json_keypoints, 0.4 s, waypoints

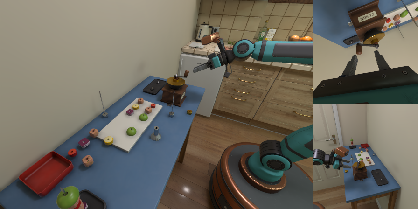R 607 -50 186, 85 6 -52, 4 98 18, 51. Camera 572 711 475, 25 -77 -59, -94 -33 3
{"arm": {"points": [505.0, -57.1, 248.7, 605.4, -84.5, 179.3, 608.4, -14.9, 192.3]}}

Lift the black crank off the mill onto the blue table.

{"arm": {"points": [502.1, -78.7, 243.3, 604.4, -107.3, 177.1, 611.2, -39.4, 196.4]}}
